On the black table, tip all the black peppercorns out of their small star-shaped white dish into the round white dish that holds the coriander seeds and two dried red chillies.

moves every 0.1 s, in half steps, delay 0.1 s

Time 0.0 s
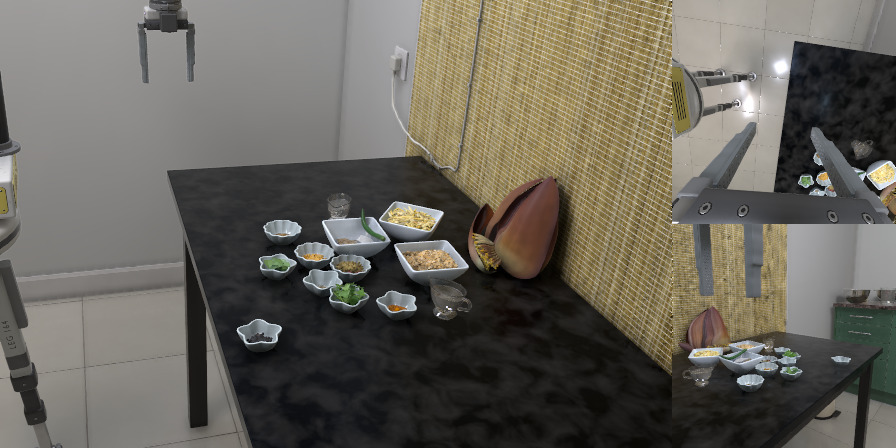C526 R419609630500600500594500535080e348526587

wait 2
Re506500491
hold
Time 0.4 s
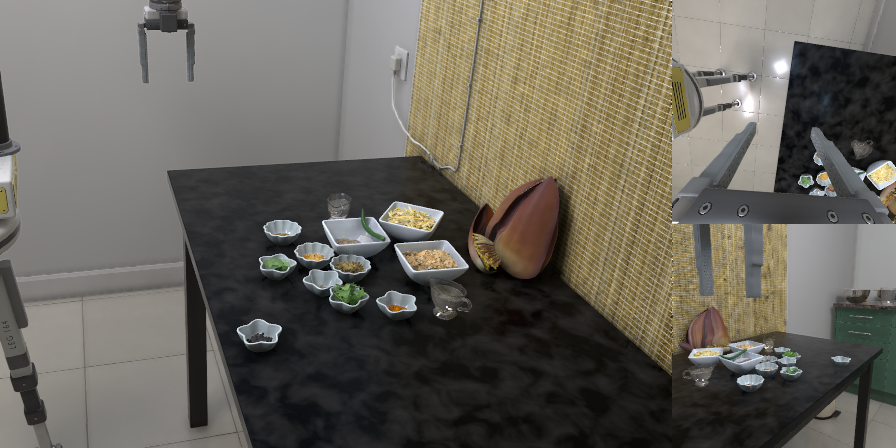C526 R419609629500600500594500535080e348526587

R500500497e508502484
R501502492504504499500
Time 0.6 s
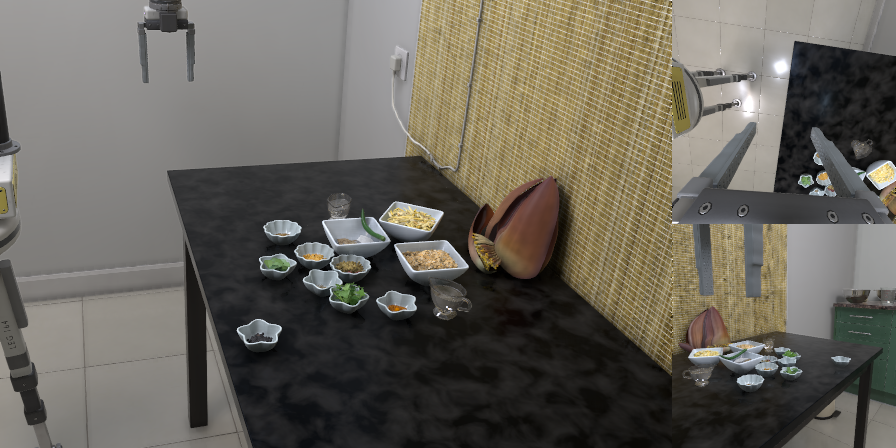C526 R419609629500600500594500535080e348526586

R506506475508510497500
R513510447512516496500
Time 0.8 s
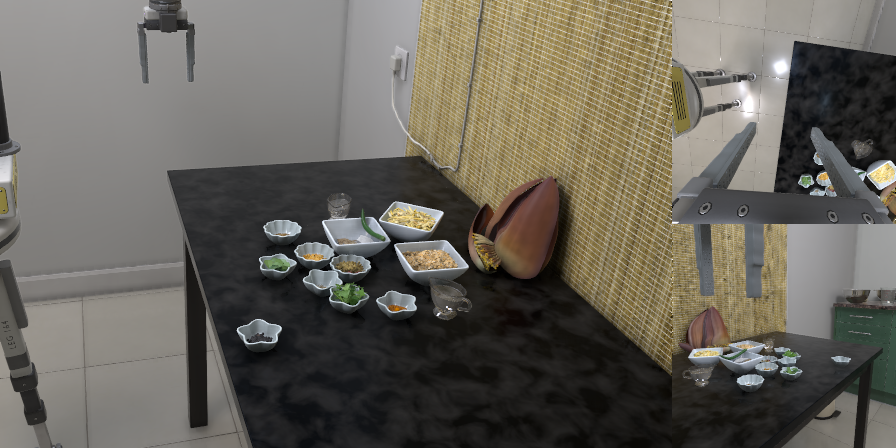C526 R419609629500600501594499534080e349526584

R518516418516520495500
R523520402520522493500
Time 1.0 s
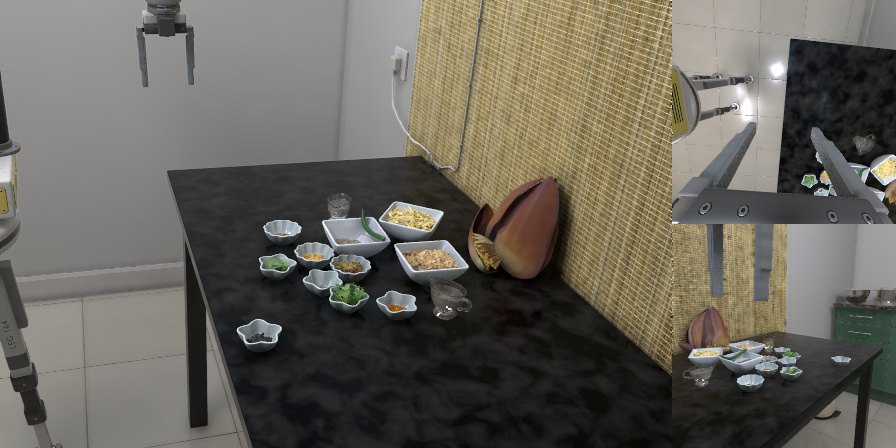C526 R421610624502600505596497529080e347525581

R523520399520524493500
R525520398520524493500
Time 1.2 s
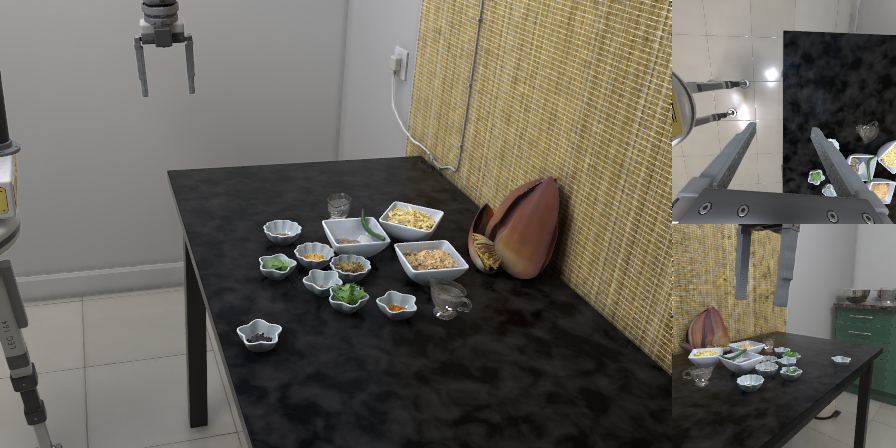C526 R423612614505599512598493521080e344523577

R525522398520524493500
R526522399518524491500
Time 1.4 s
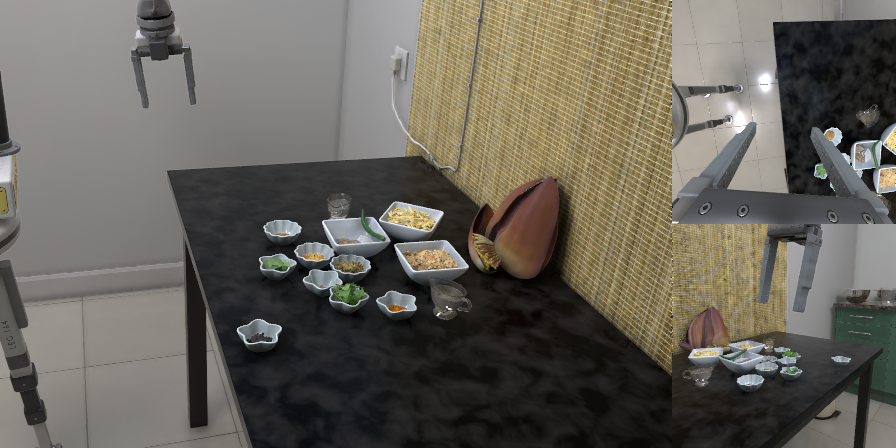C526 R425614603509598518599489511080e342522573

R526522399520524493500
R526522399520524493500
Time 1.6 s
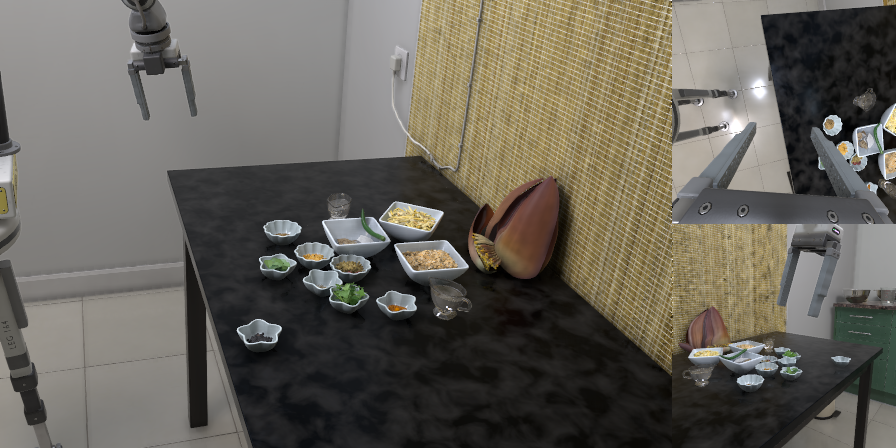C526 R428616592514596524599485502080e341522570

R527524397520524493500
R527524401520524493500
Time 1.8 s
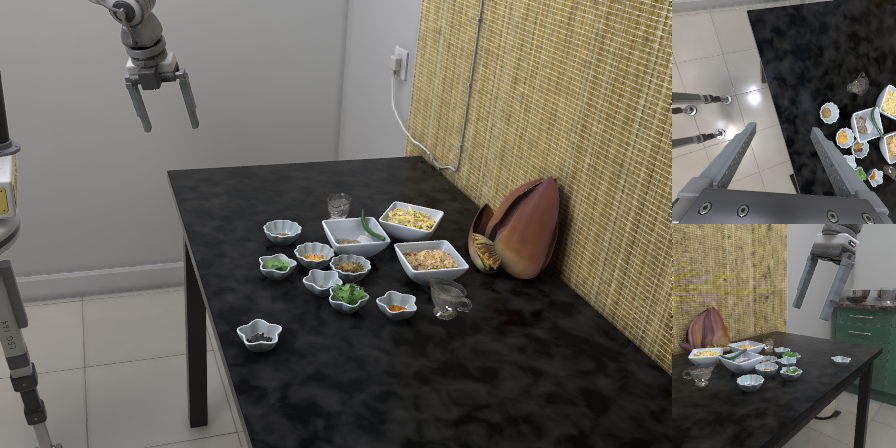C526 R431619582519594530598483492080e342523566

R529526400520524493500
R531526398520524493500
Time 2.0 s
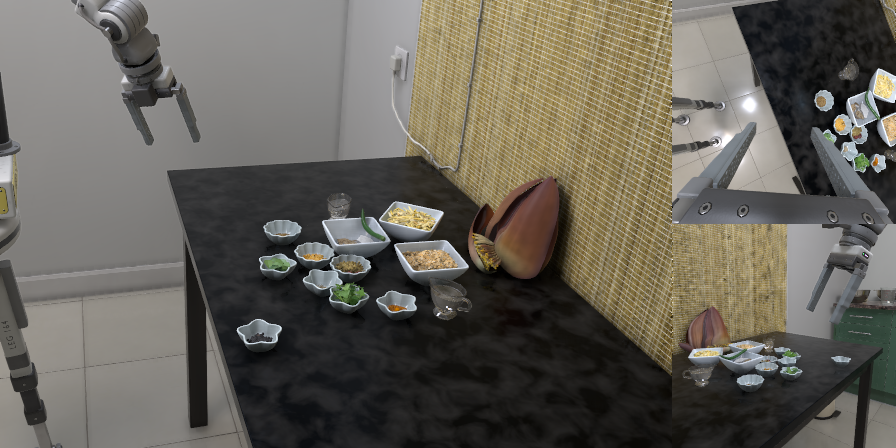C526 R434621571524591534597481482080e344524561

R531528398520524493500
R532528400518524491500
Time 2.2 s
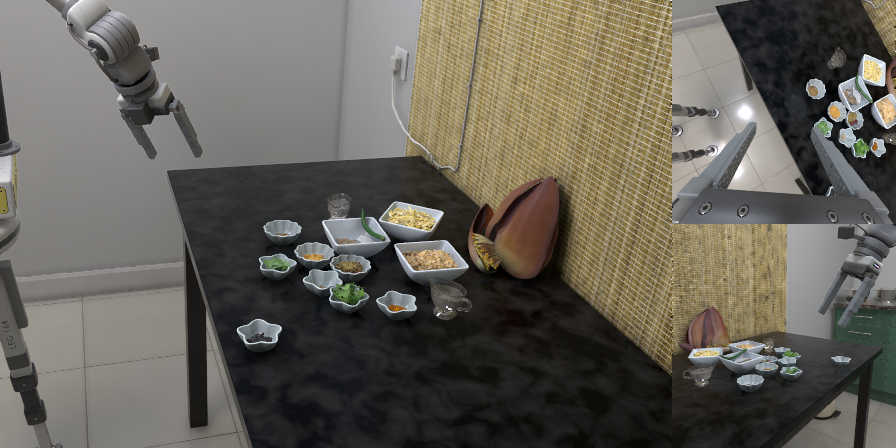C526 R437624561529587539594481472080e346526556

R532530400518524491500
R533530402520524493500
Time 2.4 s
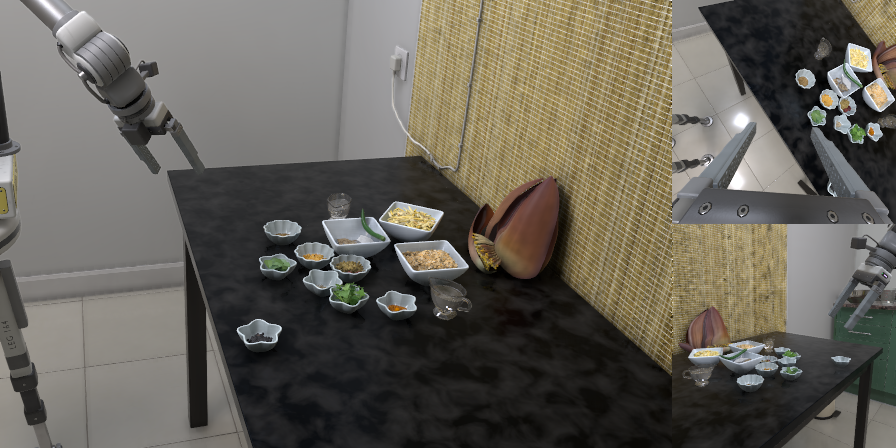C526 R440627550535584542591480463080e349529549

R534532403520524493500
R535534405520524493500
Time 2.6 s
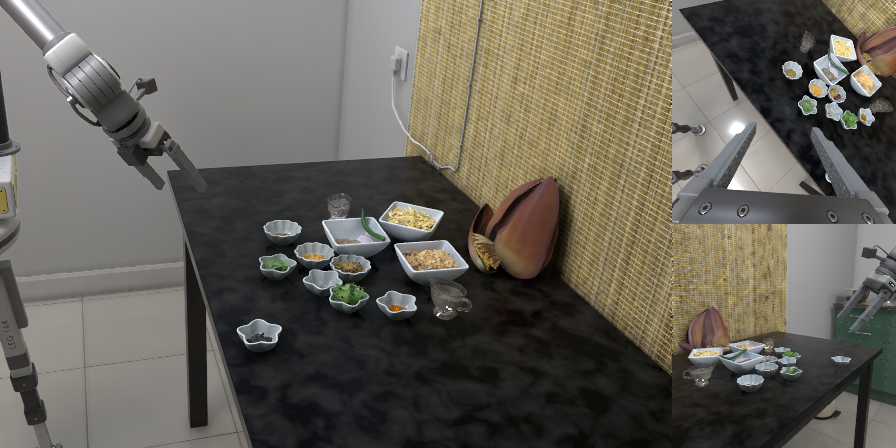C526 R443630539541580544587481454080e352533542

R537536404520526493500
R538540405518526491500
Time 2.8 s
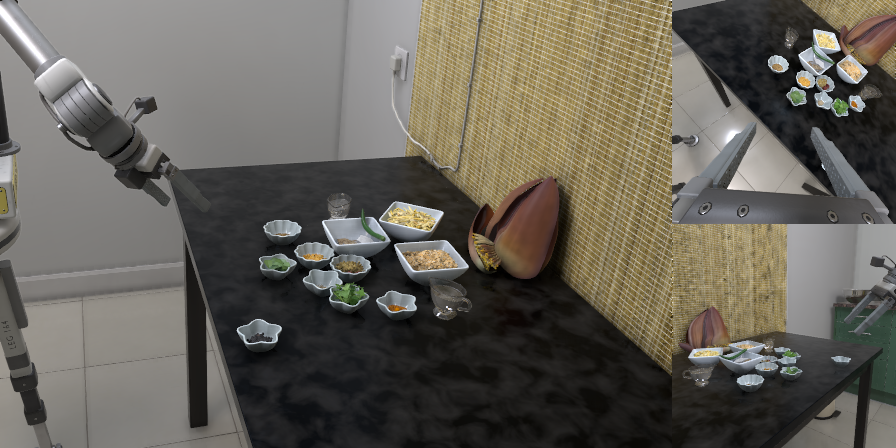C526 R447634529547575546582483445080e355539535

R542544407518524491500
R543548412520524493500
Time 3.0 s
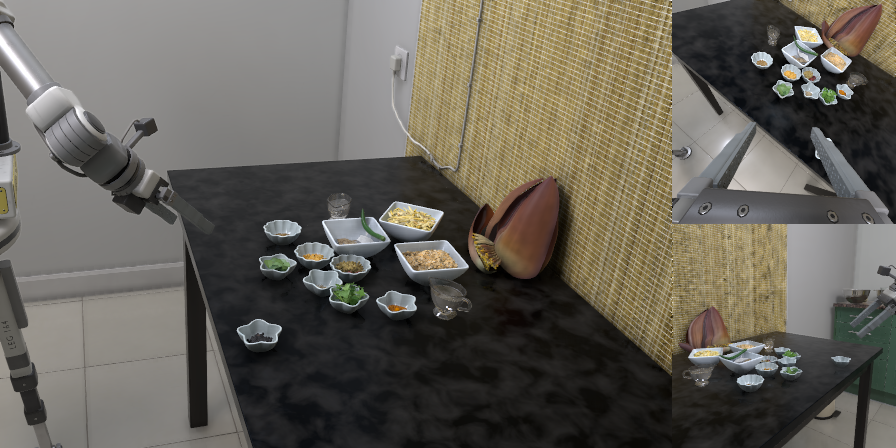C526 R451638519554570547576484436080e357545527

R547554416520524493500
R550560424518526491500
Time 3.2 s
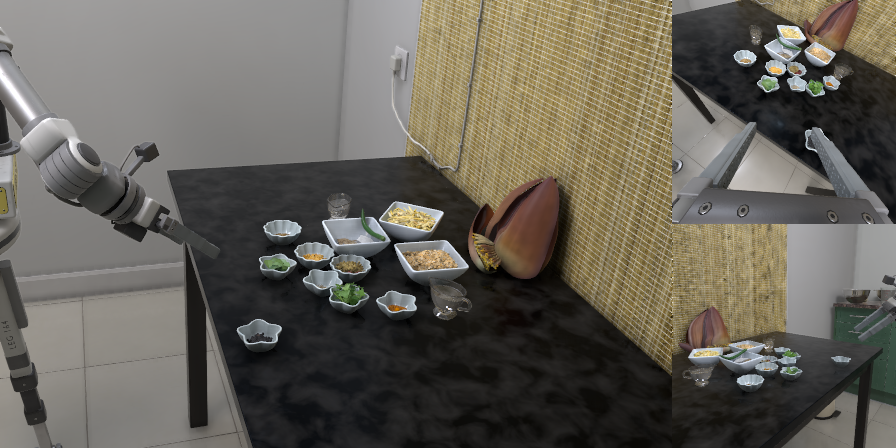C526 R456643510559566547570488429080e360553520

R554564436518526491500
R553568454520524493500
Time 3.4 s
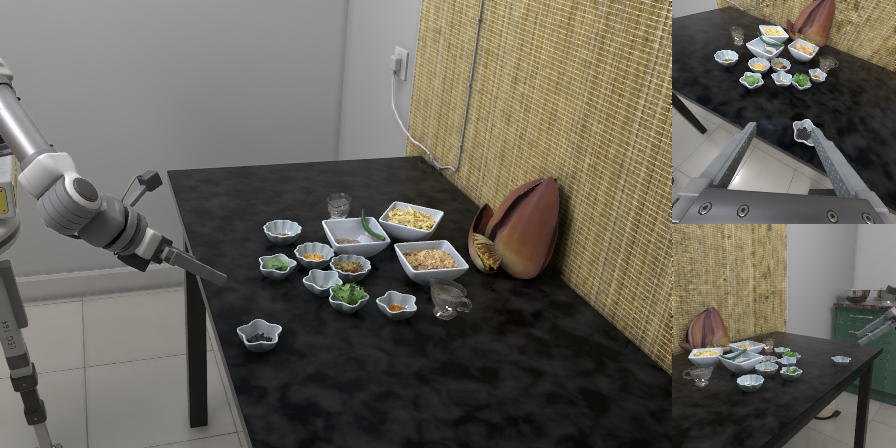C526 R461649502565561546563491423080e362562514

R551566474518524494500
R541552491514520495500
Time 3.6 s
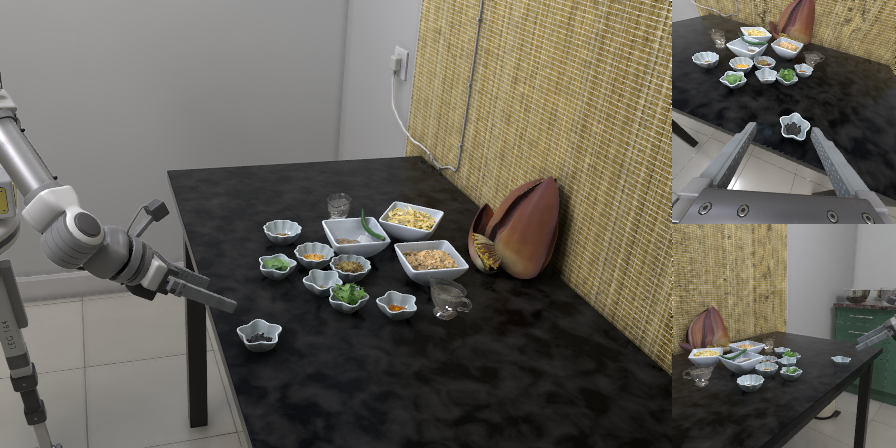C526 R466656496570556544556495417080e365572510

R527534499509514496500
R514518502
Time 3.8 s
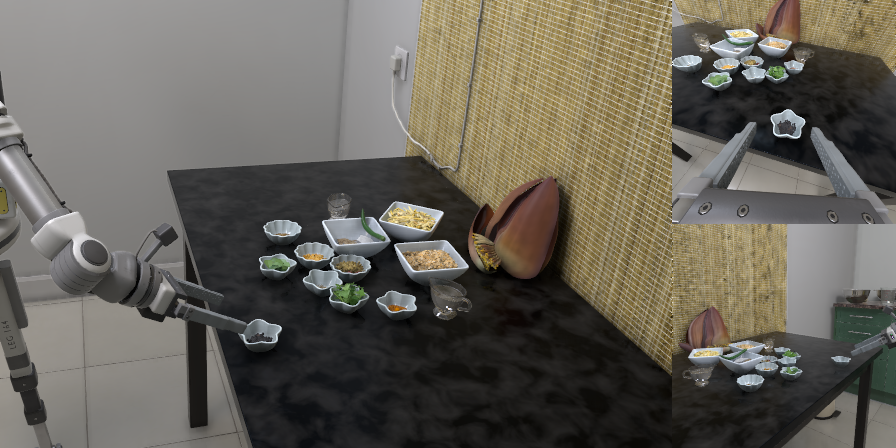C526 R471662495575552542550499413080e367579508

R507506502
R502502503
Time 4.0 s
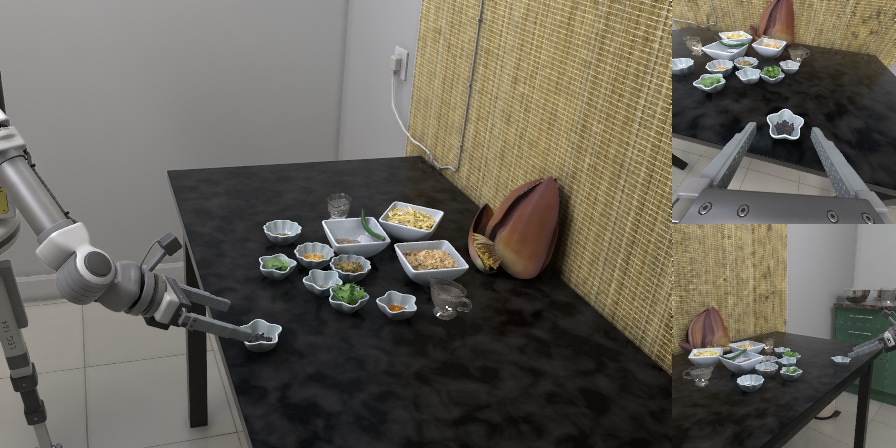C526 R473664495576550541547500412080e367581507

hold
hold
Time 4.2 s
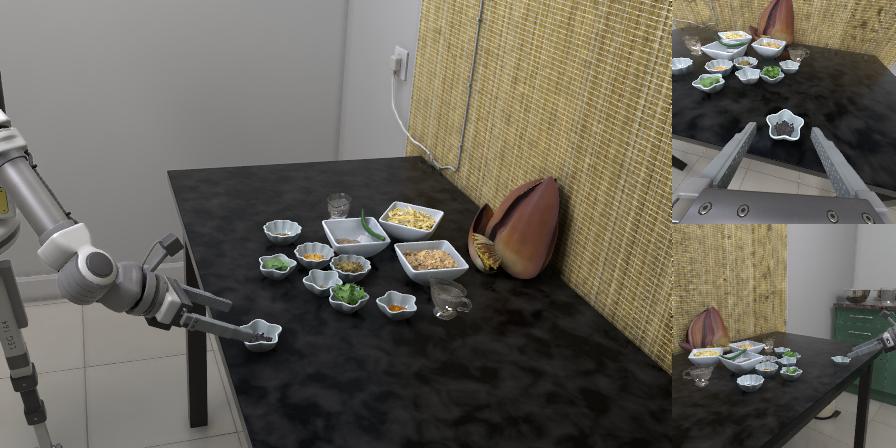C526 R473665495576550541547500412080e367581507

hold
R503504500
R507512502
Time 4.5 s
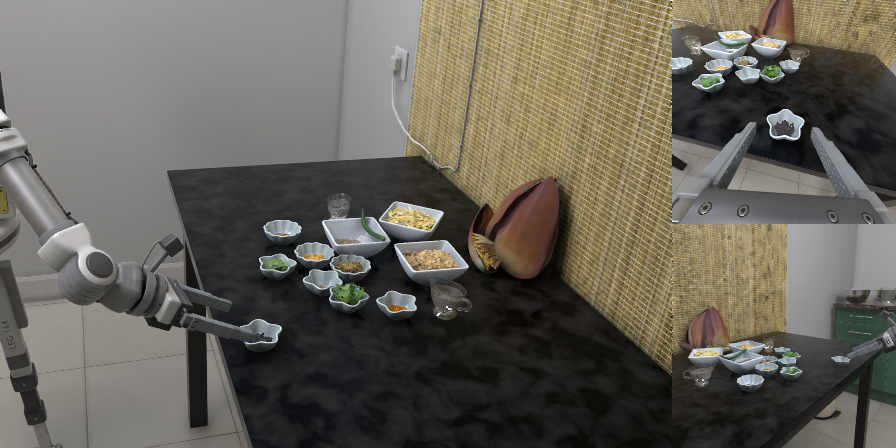C526 R473665495576550541547500412080e367581507

R516524505
R523530507
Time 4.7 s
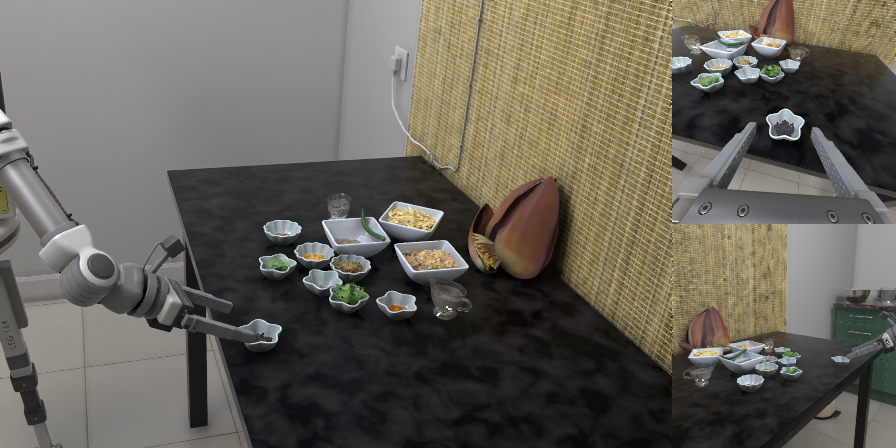C526 R474666496576550541547500412080e368582507

R522530509
R515520506
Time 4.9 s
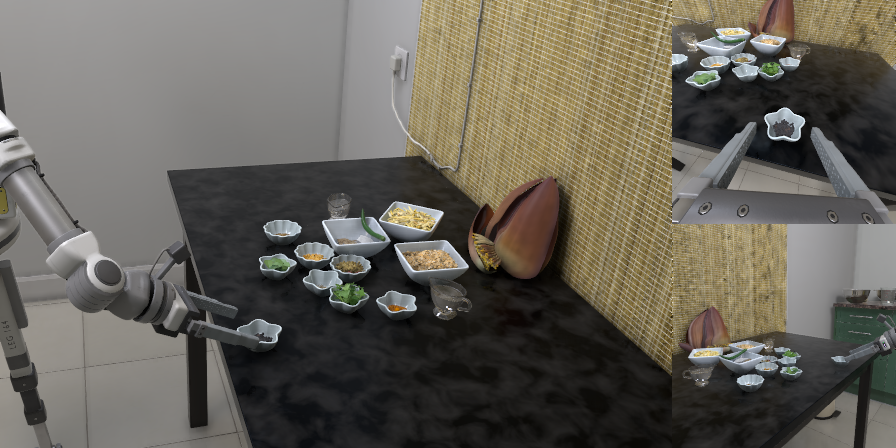C526 R476669496576550541547500412080e370586507

R507510502
R503504500
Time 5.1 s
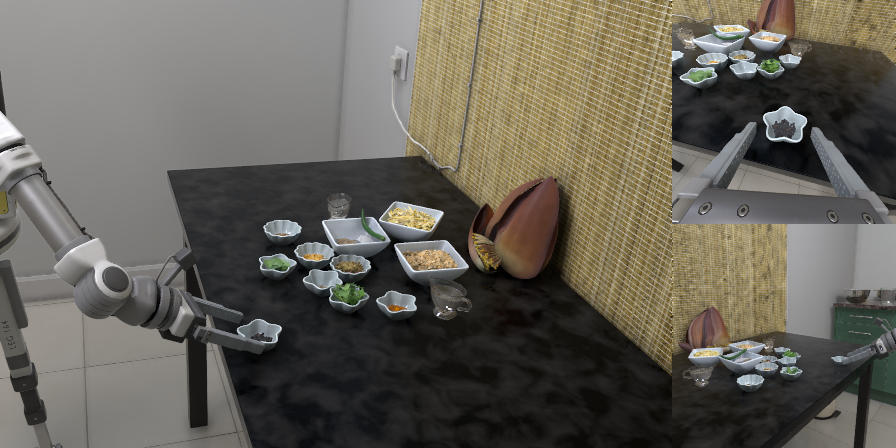C526 R478671497576550541547500412080e371588508

hold
R500502500500498500460
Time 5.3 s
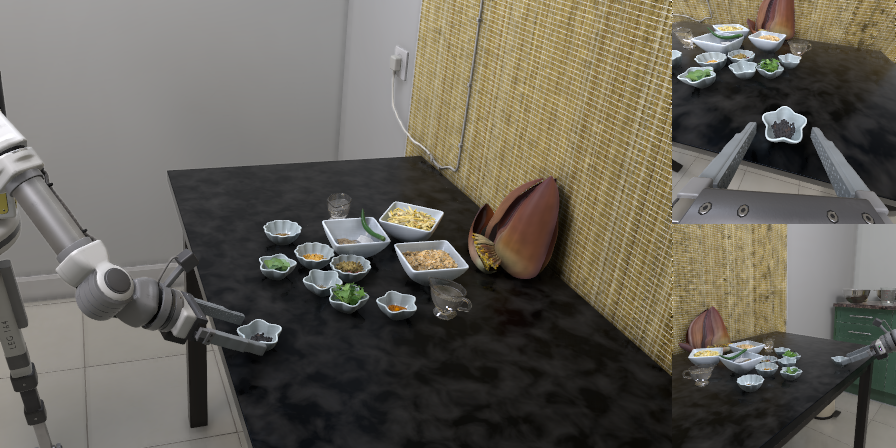C526 R478672497576550541547500412080e371589508

R500500500500498500460
R500500500500500500460
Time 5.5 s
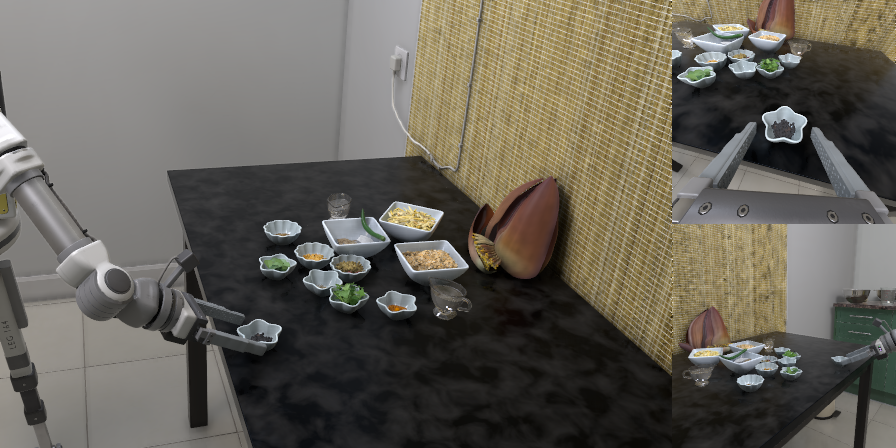C526 R478672497576550541548500412076e371589508

R500498500500500500460
R500500500500500500490
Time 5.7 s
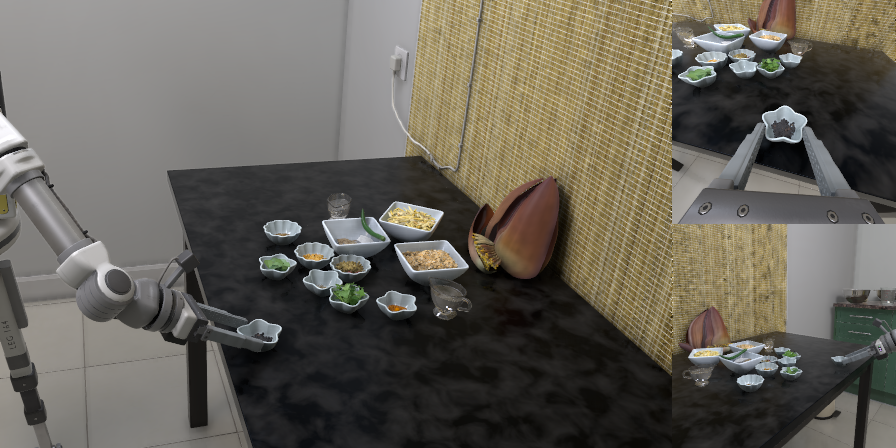C526 R478672497576550541548500412054e371589508

R500500500500500500490
R500500500502500499490
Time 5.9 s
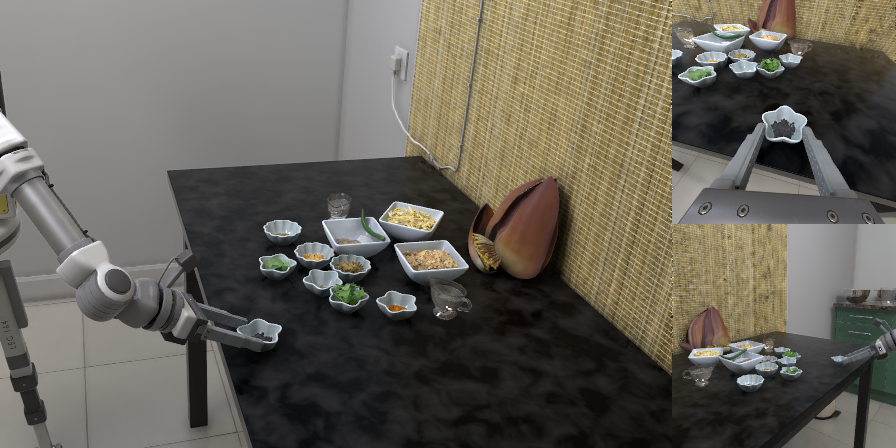C526 R478672497576550541548500412054e371589508

R500500500
hold
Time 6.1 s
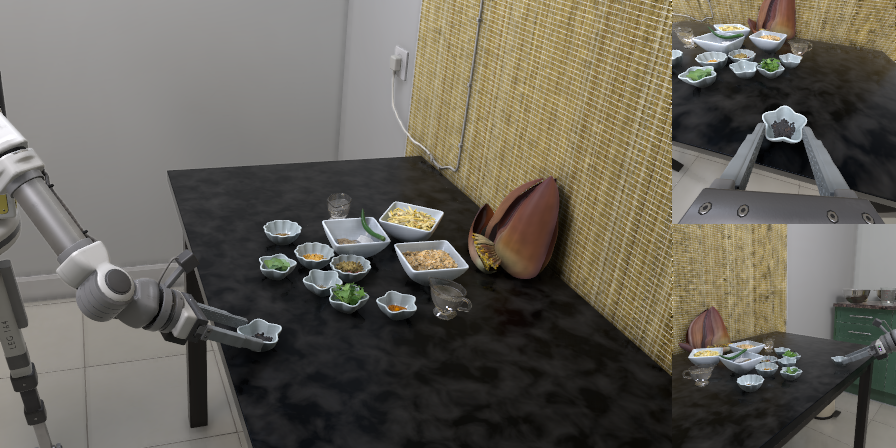C526 R478672497576550541548500412054e371589508

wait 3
R500496500
R501490502
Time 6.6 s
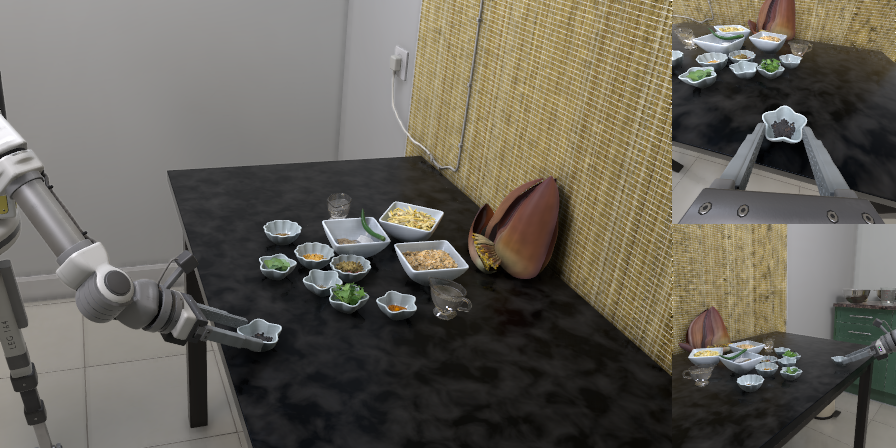C526 R478672497576550542548500412054e371590508

R504474505
R510460513497500500500
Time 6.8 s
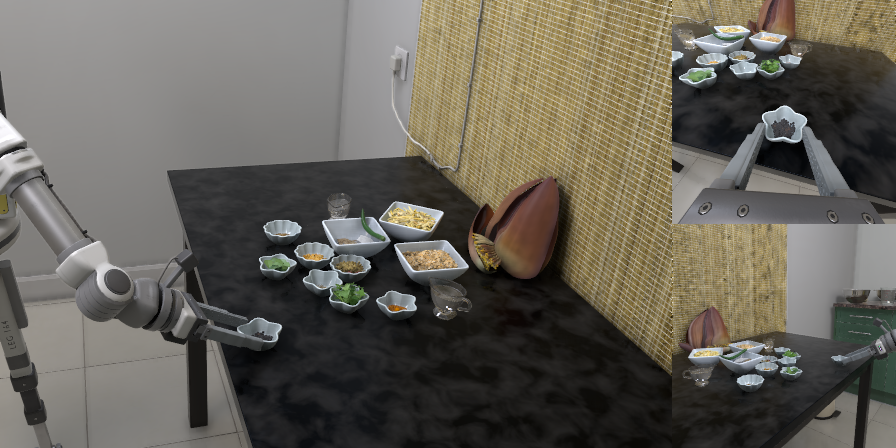C526 R478671497576550541548500412054e371589508

R526446531490498497500e512452529
R542444551485496497500
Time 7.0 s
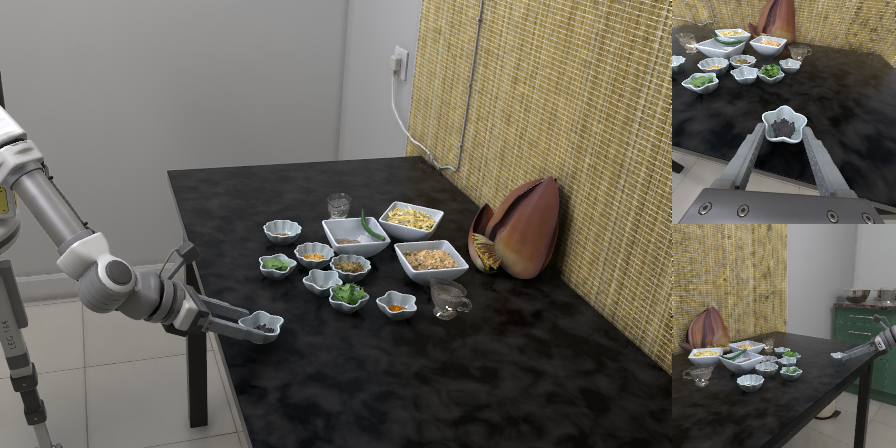C526 R479667498576550541548500412054e371586509

R554452567479494496500
R559462571477492493500
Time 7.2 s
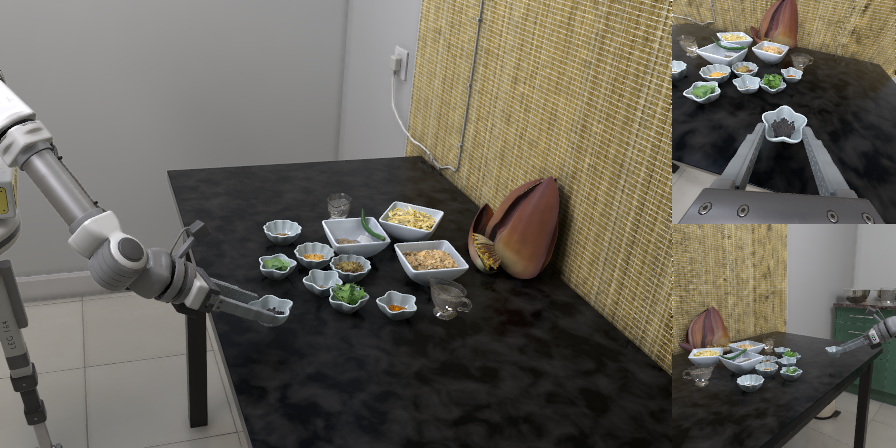C526 R483661503576551539549494413054e373580513

R567472577474492492500
R567482577474492492500
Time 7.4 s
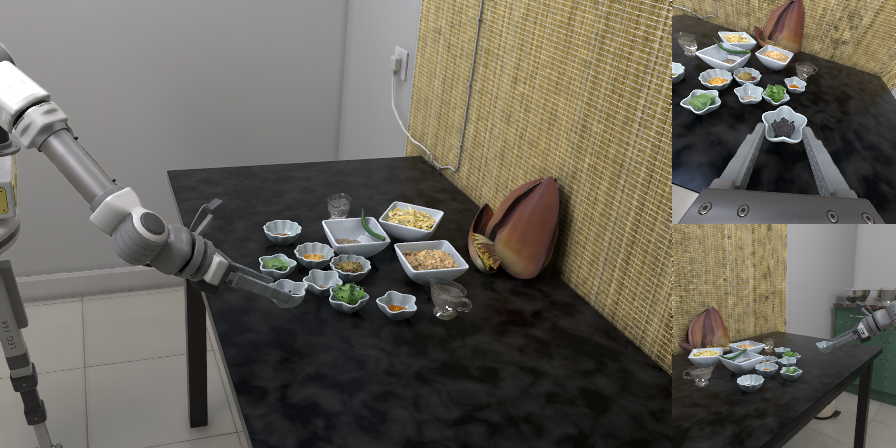C526 R489657511576553537551486415054e376577518

R566488580474492492500
R565494579474492492500
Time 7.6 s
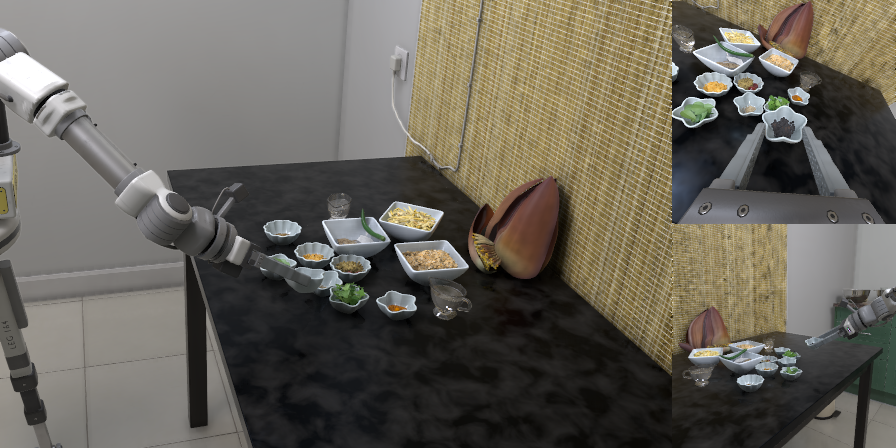C526 R496655519577554534553476419054e379576523

R565498579474494492500
R566500576474494492500
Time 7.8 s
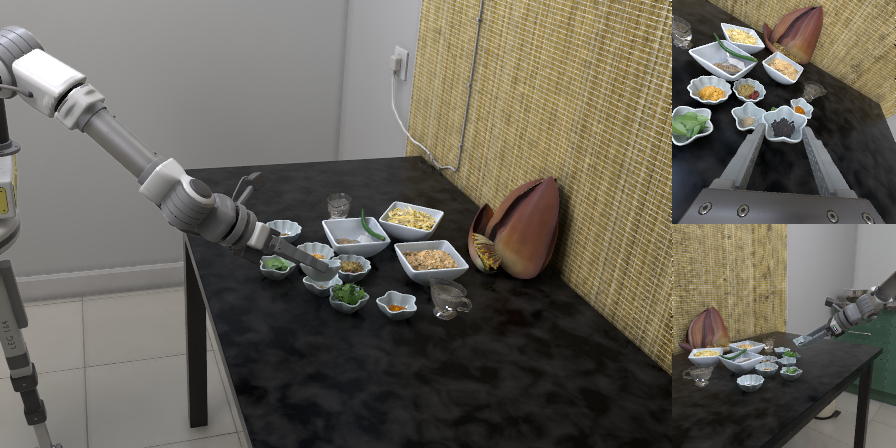C526 R503654527577555532555468423054e383576528

R558504569474492492500
R552506561476492491500
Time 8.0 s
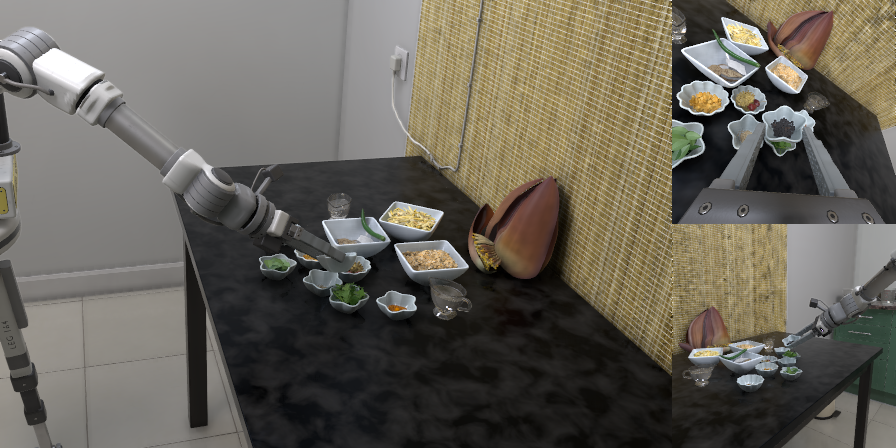C526 R510654535578556528556459428054e387578534

R537506542480494493500
R525504529486496495500
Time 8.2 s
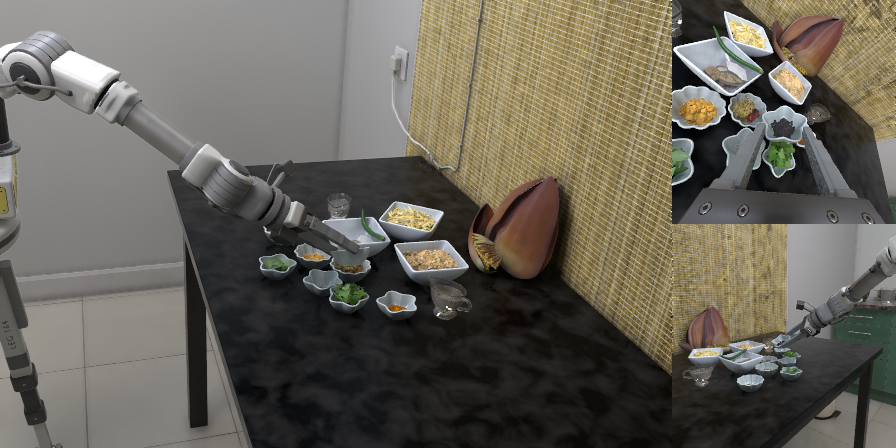C526 R516655542579556525556451434054e391580540

R512502516
R506502505
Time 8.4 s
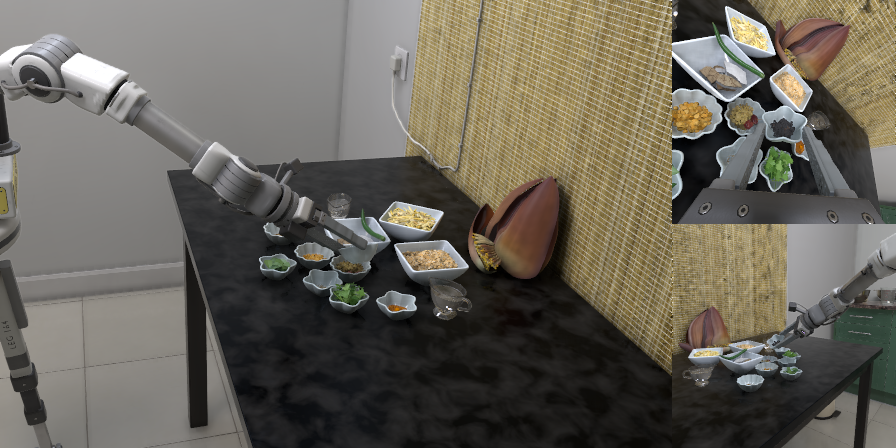C526 R518655545579556523557446438054e392582543

R503498500
R501500502
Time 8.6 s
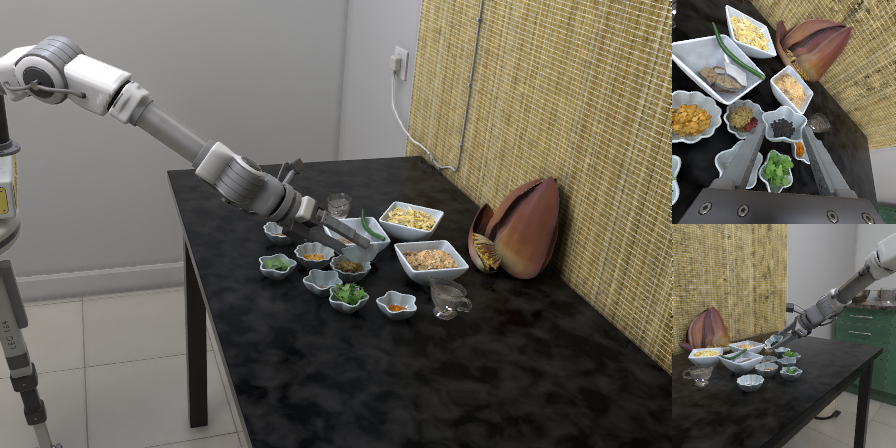C526 R519656546579556523557446438054e393582543

hold
hold
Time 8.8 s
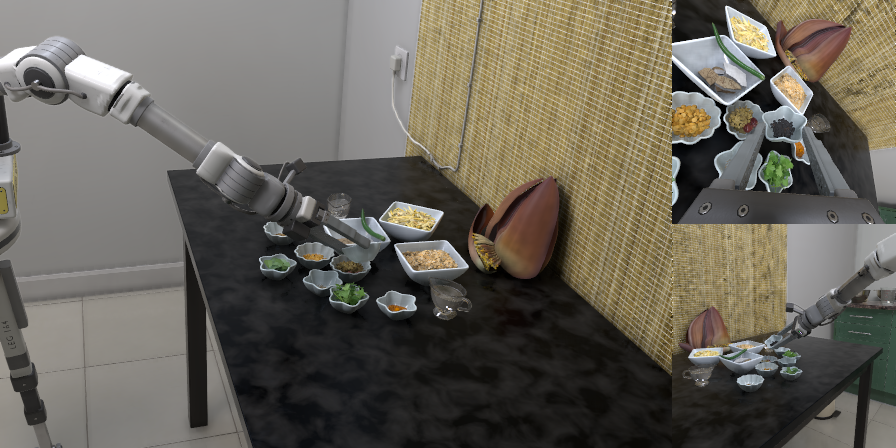C526 R519656546579556523557446438054e393583544

R501500502493496498500
R502502503489492496500
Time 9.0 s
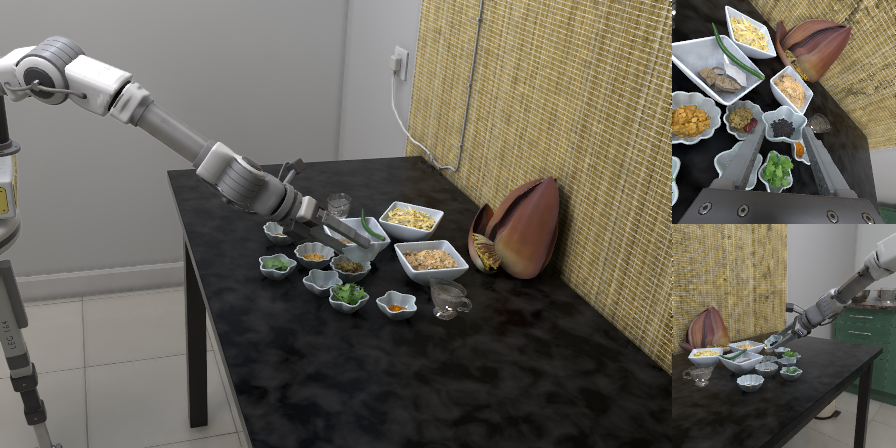C526 R519656546579556523557446438054e393583544

R502504506481488492500
R503508508476482488500
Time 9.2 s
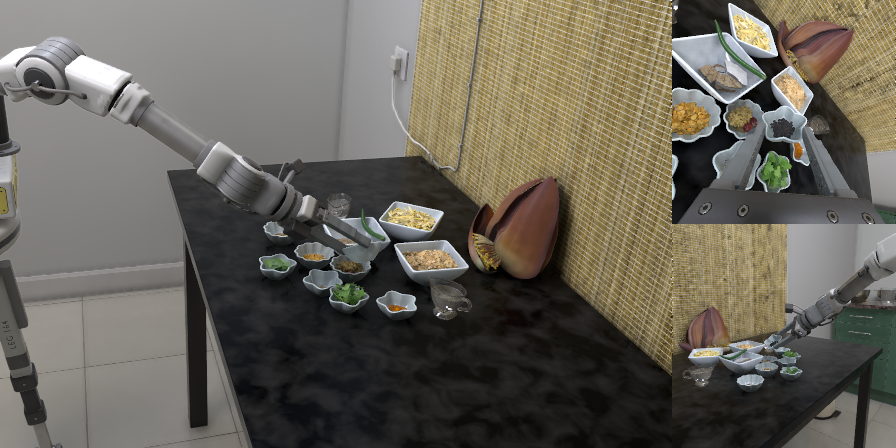C526 R520656546580556523557442442054e393583543

R503510508472480486500
R503510508471480485500
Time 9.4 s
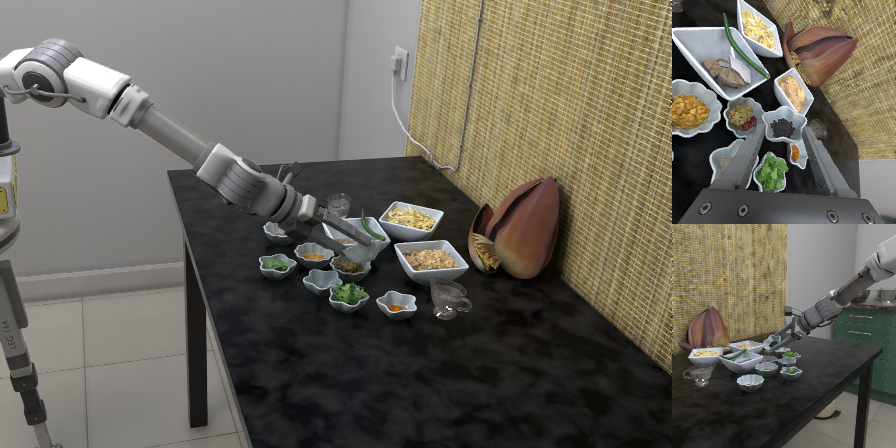C526 R520656547580555523558435451054e393584542

R502508509472480483500
R502508509475482484500
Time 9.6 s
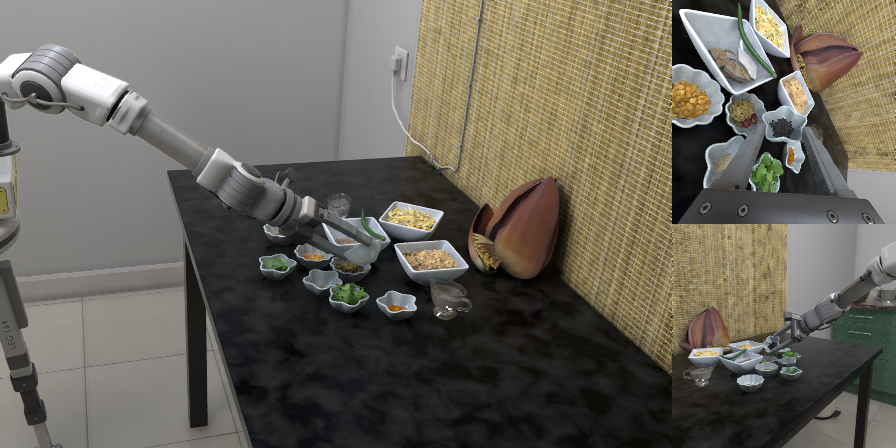C526 R520658548582553523558428462054e392586539

R499508508476484485500
R499504508477486487500
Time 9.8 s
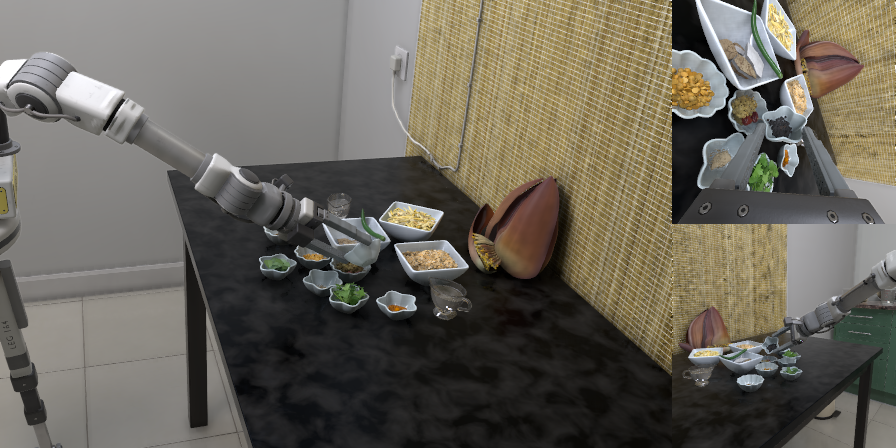C526 R520659549583550524556421473054e391588536

R500502507480488487500
R499504508484488489500
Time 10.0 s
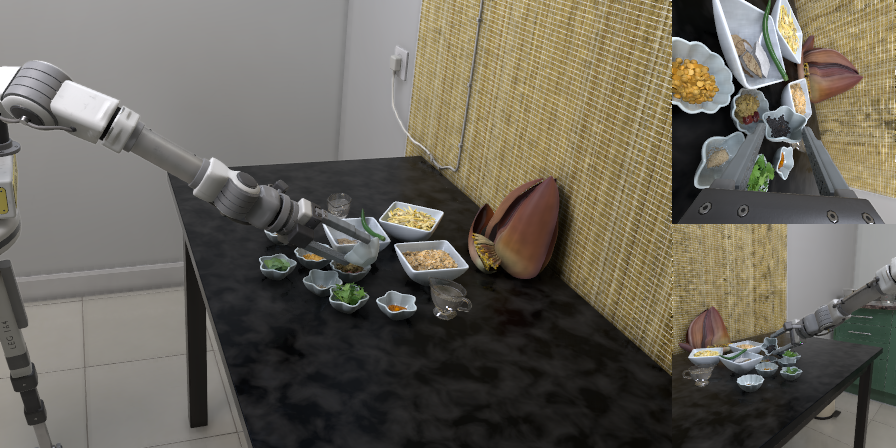C526 R520659550584548524553417483054e390591532

R499504506484490489500
R499502506484490489500
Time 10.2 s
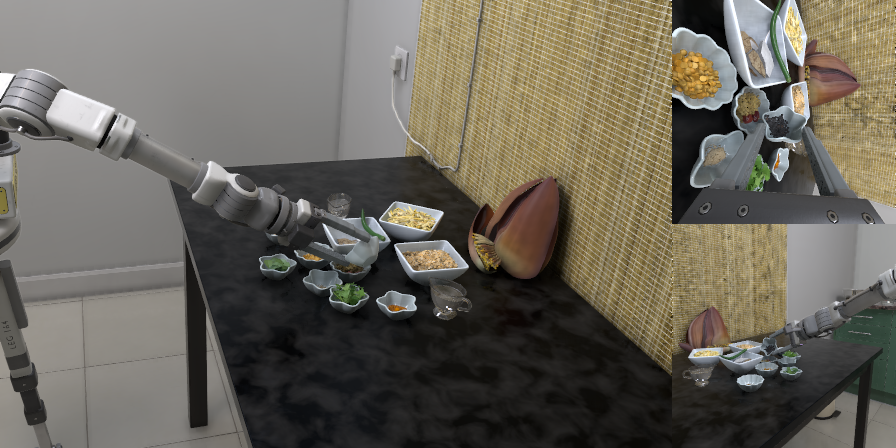C526 R520660551585547525550414490054e389593530

R499500506487492490500
R498500504488494491500
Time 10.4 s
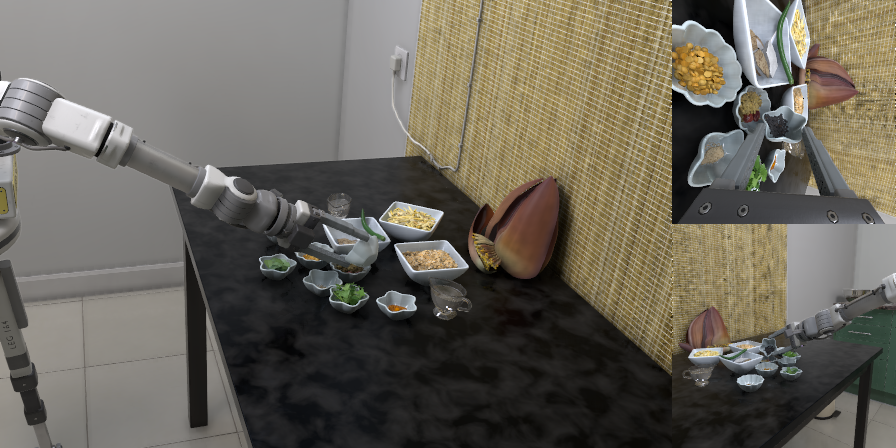C526 R520660551586545525547412497054e388596527

R499500506488494491500
R499500506488492491500
